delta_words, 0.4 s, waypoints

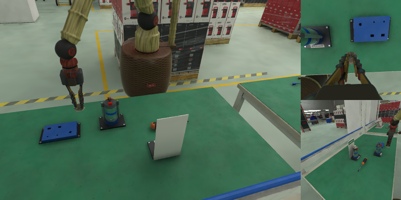R -335 593 746, 0 100 0, -96 0 -27, 15. Base. Camera 677, 3 60 80, 100 -4 0

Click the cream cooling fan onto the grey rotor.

R right 63 up 96 near 16 cw 2 close 7 B500500500
